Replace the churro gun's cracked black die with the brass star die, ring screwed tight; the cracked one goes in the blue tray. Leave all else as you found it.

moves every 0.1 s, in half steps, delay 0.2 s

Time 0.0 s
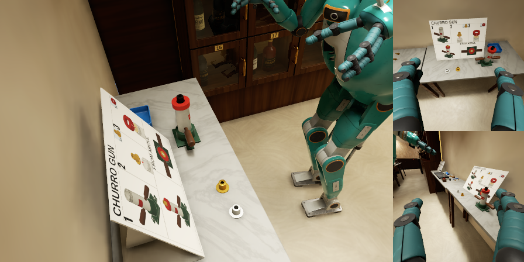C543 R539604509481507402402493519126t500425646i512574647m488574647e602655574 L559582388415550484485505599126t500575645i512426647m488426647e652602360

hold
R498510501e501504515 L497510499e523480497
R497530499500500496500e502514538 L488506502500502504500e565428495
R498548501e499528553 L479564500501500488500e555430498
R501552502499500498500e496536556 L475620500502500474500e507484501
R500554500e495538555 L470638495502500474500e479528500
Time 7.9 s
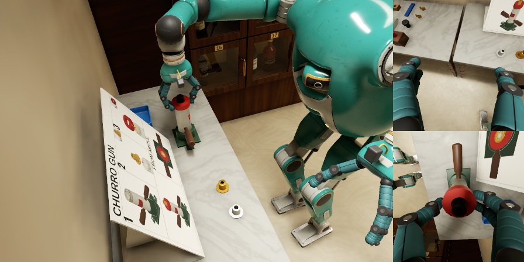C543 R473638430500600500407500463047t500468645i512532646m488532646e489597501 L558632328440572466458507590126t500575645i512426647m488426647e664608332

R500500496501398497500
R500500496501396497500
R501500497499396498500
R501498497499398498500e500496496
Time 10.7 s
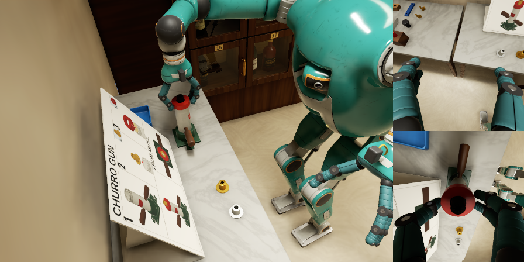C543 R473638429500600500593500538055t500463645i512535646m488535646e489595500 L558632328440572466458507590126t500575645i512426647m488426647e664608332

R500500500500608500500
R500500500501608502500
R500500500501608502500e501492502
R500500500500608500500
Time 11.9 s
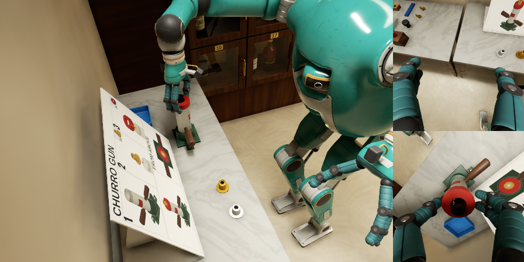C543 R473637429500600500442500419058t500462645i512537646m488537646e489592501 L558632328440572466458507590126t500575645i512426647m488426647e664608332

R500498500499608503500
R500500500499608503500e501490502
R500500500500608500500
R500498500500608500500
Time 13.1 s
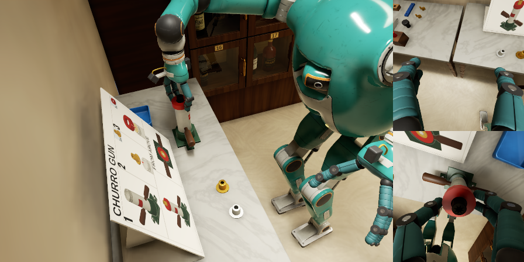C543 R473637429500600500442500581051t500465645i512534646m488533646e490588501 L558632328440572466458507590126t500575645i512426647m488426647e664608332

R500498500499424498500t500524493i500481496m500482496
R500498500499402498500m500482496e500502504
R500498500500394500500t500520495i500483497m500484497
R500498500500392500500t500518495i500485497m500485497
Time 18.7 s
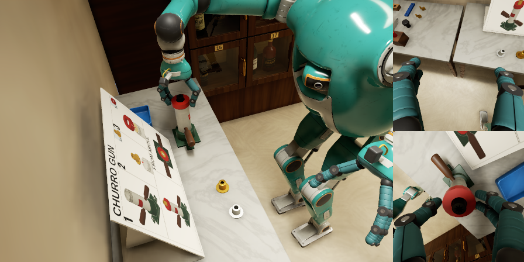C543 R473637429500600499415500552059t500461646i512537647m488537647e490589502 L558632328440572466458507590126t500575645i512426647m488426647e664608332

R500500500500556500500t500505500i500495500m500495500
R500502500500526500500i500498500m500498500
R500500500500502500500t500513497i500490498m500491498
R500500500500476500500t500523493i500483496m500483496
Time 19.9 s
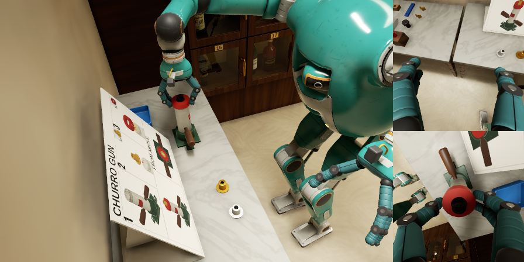C543 R473637430500600499401500490049t500466645i512532646m488532646e490590502 L558632328440572466458507590126t500575645i512426647m488426647e664608332

R499500498501398497500t500515497m500489498e501498497
R500500500501400497500i500489498m500490498
R500500500500400500500t500515497i500490498
R499500498500398500500t500514497
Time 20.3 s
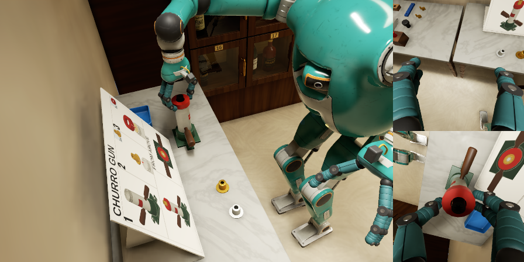C543 R473636430500600500436500423049t500466646i512532646m488532646e489591501 L558632328440572466458507590126t500575645i512426647m488426647e664608332

R499500498502398499500
R499500498502398499500
R499500498499398498500e500500500
R500500500499398498500
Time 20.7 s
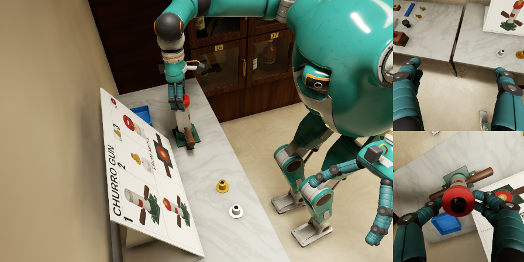C543 R473636430500600500498500400049t500466646i512532646m488532646e489592501 L558632328440572466458507590126t500575645i512426647m488426647e664608332

R502500499500400500500
R501500497502400499500
R499500498502398499500
R499500498500398500500e501498502
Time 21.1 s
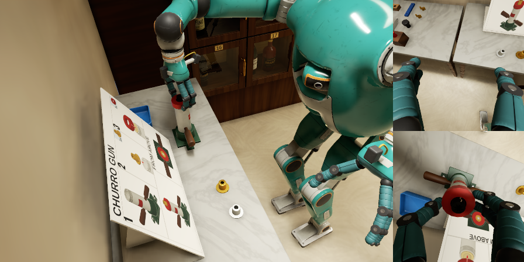C543 R473636430501600500574500433049t500466646i512532646m488532646e489593501 L558632328440572466458507590126t500575645i512426647m488426647e664608332

R502500499500398500500
R501500497500398500500
R501500497499398498500
R502498499499398498500
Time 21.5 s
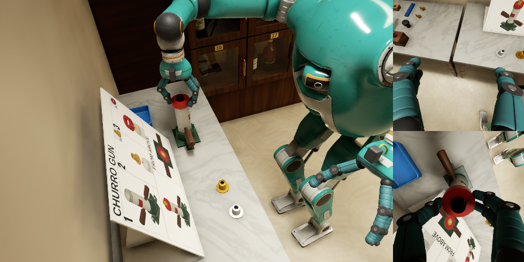C543 R473636430500600501600500504049t500466646i512532646m488532646e489594500 L558632328440572466458507590126t500575645i512426647m488426647e664608332

R502500499500402500500e500498500
R501500497500420500500
R502498499500444500500
R502500499500470500500
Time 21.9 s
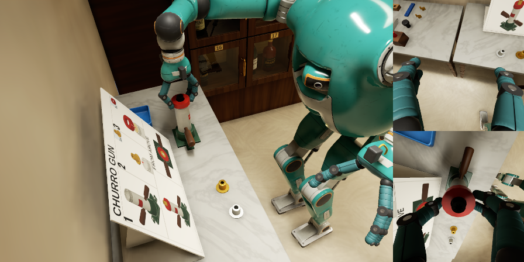C543 R473636430500600500573500568049t500466646i512532646m488532646e489594500 L558632328440572466458507590126t500575645i512426647m488426647e664608332

hold
hold
R500500500500504500500t500511498i500492499m500493499
R500500500500510500500t500504500i500497500m500498500
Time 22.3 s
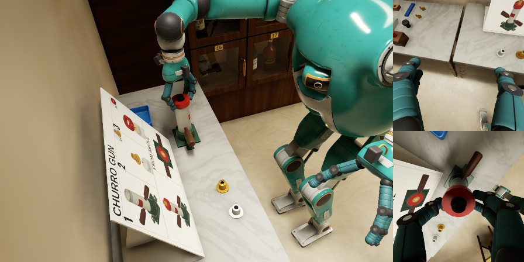C543 R473636430499600500563500577049t500466646i512532646m488532646e489594500 L558632328440572466458507590126t500575645i512426647m488426647e664608332

R500500500500526500500t500499500i500501500m500501500
R500500500500548500500t500498500i500502500m500502500
R500500500500574500500t500497500i500503500m500503500
R500500500500594500500t500497500i500503500m500503500e501492502
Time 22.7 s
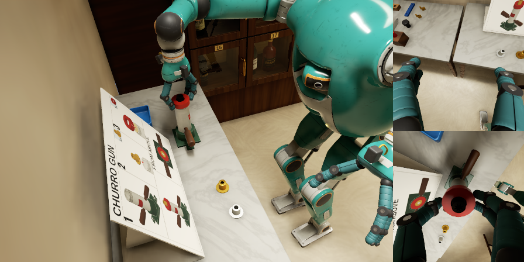C543 R473636430500600500578500563053t500464646i512534647m488534647e489595500 L558632328440572466458507590126t500575645i512426647m488426647e664608332

R500500500500604500500
R498498501500606500500i500502500m500502500
R500500500501606502500
R500500500501606502500e501492502
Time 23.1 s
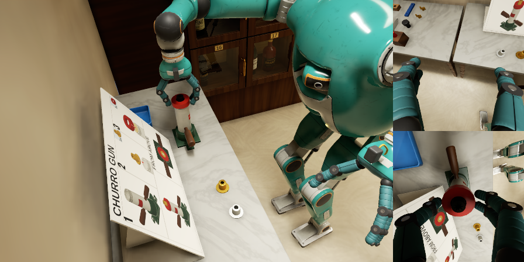C543 R473636430500600500600500492058t500461646i512536647m488536647e489594500 L558632328440572466458507590126t500575645i512426647m488426647e664608332

R500500500500606500500
R500498500498606501500
R500500500501604502500
R500500500500604500500e501490502
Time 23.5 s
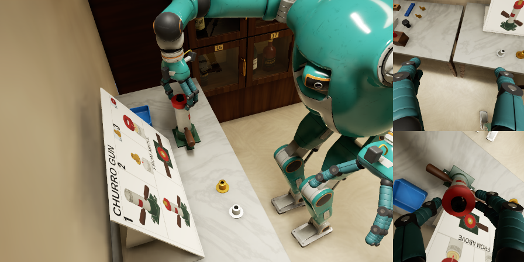C543 R473636430500600500571500429059t500461646i512537647m488537646e489593501 L558632328440572466458507590126t500575645i512426647m488426647e664608332

R499498498500606500500
R500498500501606502500
R500500500501604502500
R500500500498606501500
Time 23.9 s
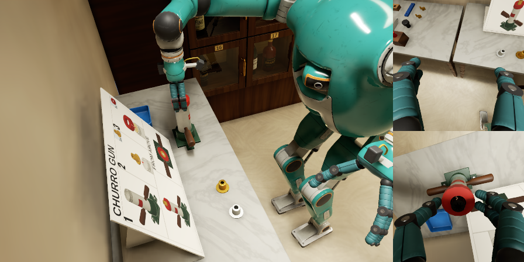C543 R473636430501600500498500400059t500461646i512537647m488537646e489591501 L558632328440572466458507590126t500575645i512426647m488426647e664608332

R500500500498606501500e501492506
R500500500500606500500
R500498500500606500500
R501500502500606500500
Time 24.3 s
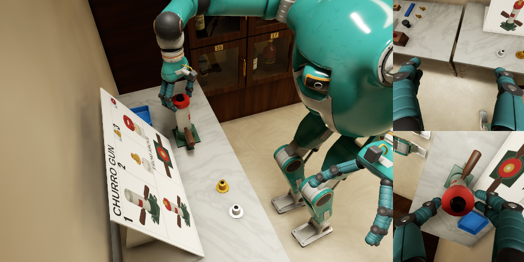C543 R473636429500600499420500440059t500461646i512537647m488537646e490590501 L558632328440572466458507590126t500575645i512426647m488426647e664608332

R501500502501604502500e502488504
R500500500501606502500
R499498498500606500500
R500498500500606500500
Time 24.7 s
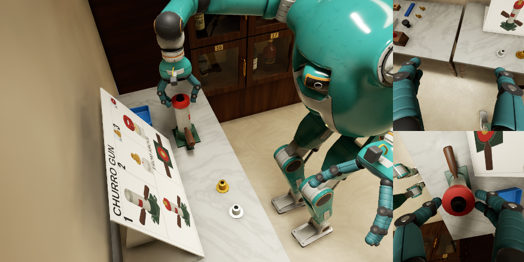C543 R473636430500600500400500506059t500461646i512537647m488537646e490589501 L558632328440572466458507590126t500575645i512426647m488426647e664608332

R500500500501606502500e503486501
R500500500501602502500t500504500i500496500m500496500
R500498500500582500500t500505500i500495500m500495500
R500500500498558501500t500505500i500495500m500495500
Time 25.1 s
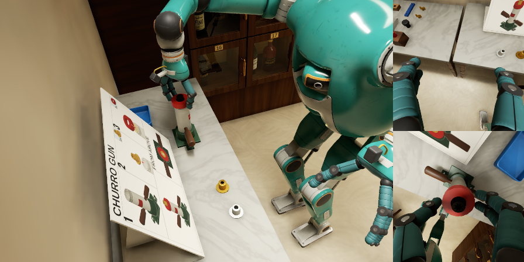C543 R473635430500600500442500582058t500462646i512537647m488536646e490587501 L558632328440572466458507590126t500575645i512426647m488426647e664608332

R500500500500530500500t500505500i500495500m500495500
R500500500500502500500t500507498i500495499
R500500500500474500500t500520495i500486497m500486497
R500500500500452500500t500532488i500476493m500477493
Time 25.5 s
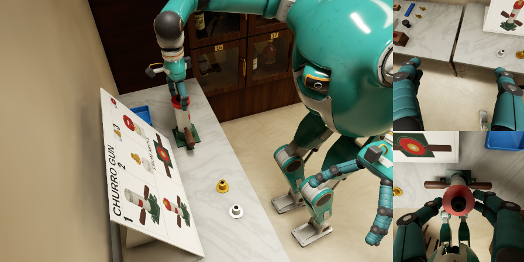C543 R473635430500600500465500594051t500465646i512533647m488533647e490587501 L558632328440572466458507590126t500575645i512426647m488426647e664608332

R500498500500426500500t500533487i500475492m500475492
R498498501500404500500t500532488i500475493m500475493e500500500
R498498501500394500500t500530489i500476493m500476493
R498496501499392498500t500529490i500477494m500477494
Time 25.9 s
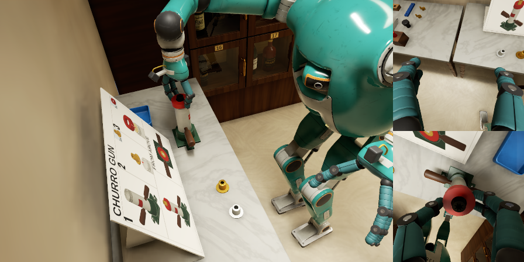C543 R473635429500600500429500570047t500467645i512532646m488532646e490588501 L558632328440572466458507590126t500575645i512426647m488426647e664608332

R498496501499392498500t500528491i500478494m500478494
R498496501499392498500
R498496501500394500500e499502498
R497496499500394500500t500527491i500479494m500479494
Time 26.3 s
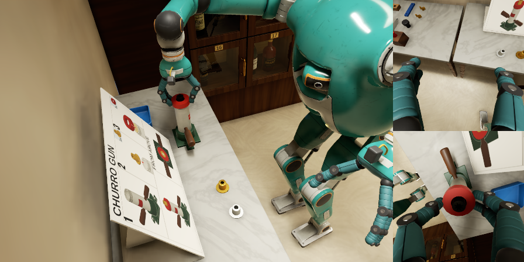C543 R473635430500600500400500495048t500467645i512531646m488532646e490589501 L558632328440572466458507590126t500575645i512426647m488426647e664608332

R497496499499392498500i500479495m500479495
R497496499499392498500e500500496
R497496499500394500500
R499496498500394500500
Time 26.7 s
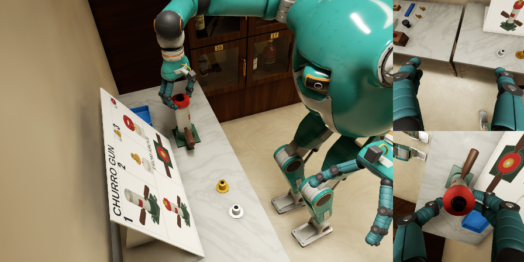C543 R473635430500600499435500424048t500467645i512531646m488532646e489591501 L558632328440572466458507590126t500575645i512426647m488426647e664608332

R499496498502392499500
R499496498502392499500
R499496498501392497500e501498497
R499496498499392498500
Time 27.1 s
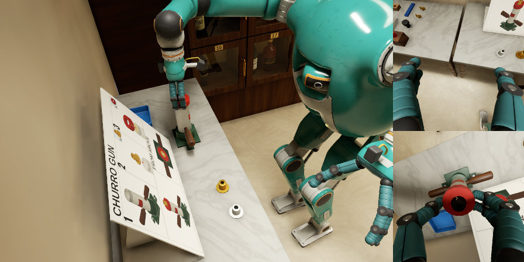C543 R473635430500600500510500401048t500467645i512531646m488532646e489592501 L558632328440572466458507590126t500575645i512426647m488426647e664608332

R499496498500394500500
R499496498501392502500
R499498498500392500500e501498497
R501498497500394500500t500526492
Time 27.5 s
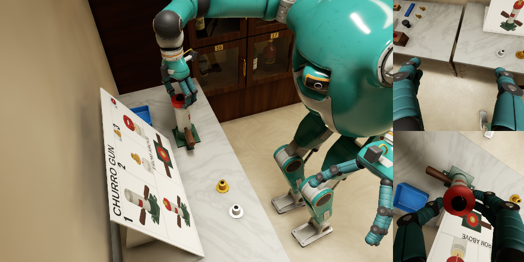C543 R473635430501600500579500439048t500467645i512532647m488532646e489593501 L558632328440572466458507590126t500575645i512426647m488426647e664608332

R501496497500394500500
R501496497500392500500
R500496500500392500500
R500498500500398500500e500498500
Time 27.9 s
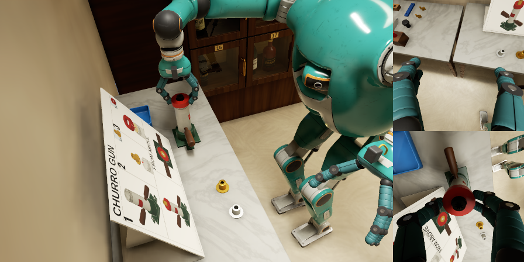C543 R473634430500600500597500526048t500467645i512532647m488532646e489594500 L558632328440572466458507590126t500575645i512426647m488426647e664608332

R500498500500422500500
R500496500500452500500
R500496500500478500500
R500498500500494500500
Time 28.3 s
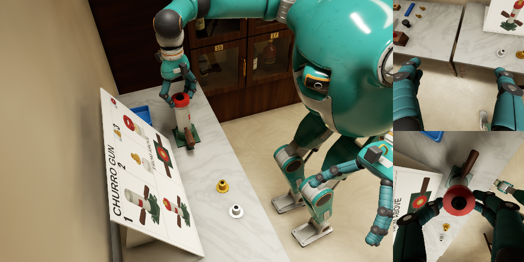C543 R473634430500600500566500575048t500467645i512532647m488532646e489593500 L558632328440572466458507590126t500575645i512426647m488426647e664608332

R500500500
hold
Lt500496500i500504500m500504500
R500496500 Lt500488500i500512500m500512500
R500492500i500480495m500480495 Lt500488500i500512500m500512500
R498482501 Lt500490500i500511500m500511500
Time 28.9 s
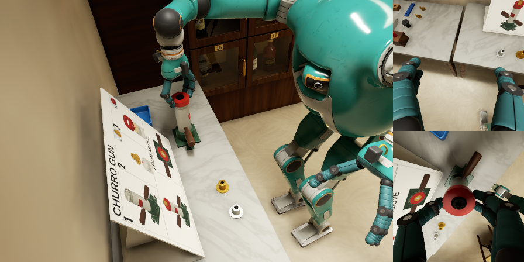C543 R473634430500600500564500577048t500467645i512532647m488532646e489593500 L558632328440572466458507590126t500574646i512427647m488427647e664608332

R497472504 Lt500493500i500511500m500511500
R499466514e503470510 Lt500494500i500511500m500511500
R497468529e504462529 Lt500494500i500511500m500511500
R498476551e502474551 Lt500494500i500511500m500511500
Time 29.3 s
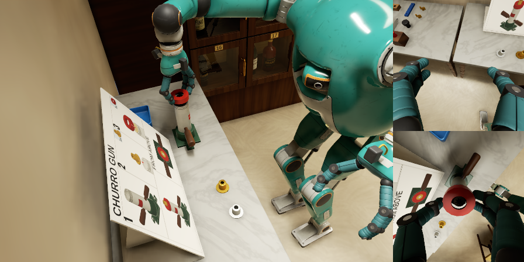C543 R472629430500600500564500577048t500467645i512532647m488532646e490590501 L558632328440572466458507590099t500560646i512444647m488444647e664608332

R497490574 Lt500493500i500511500m500511500
R495502589 Lt500492500i500511500m500511500
R495508593 Lt500491500i500512500m500512500
R497520588 Lt500491500i500512500m500512500
